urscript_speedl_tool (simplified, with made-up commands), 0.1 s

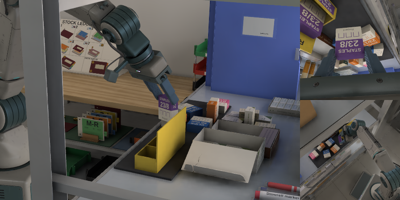R 45 393 1169, 48 84 26, -59 9 80, 51. Base. Camera 498, 1 33 95, 100 -2 0

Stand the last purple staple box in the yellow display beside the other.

speedl(in_tool([0.021, 0.029, -0.045, 0.26, 0.26, 0.62]), a=5)
rq_move(150)
set_base([0.000, 0.000, 0.00])
